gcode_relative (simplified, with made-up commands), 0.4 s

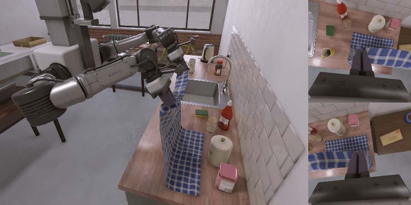R 615 -252 1383, 55 -1 -83, 0 -100 1, 3. L 615 96 1383, 56 0 -83, 0 -100 0, 3. Camera 711 -781 1722, -24 81 -54, 96 28 -1

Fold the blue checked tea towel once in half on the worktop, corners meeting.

T1 G91 G1 X-64.5 Y-0.3 Z-67.2 A0.0 B9.1 C0.0 S5.2
T2 G91 G1 X-64.6 Y0.0 Z-67.1 A-0.2 B9.5 C0.0 S5.4
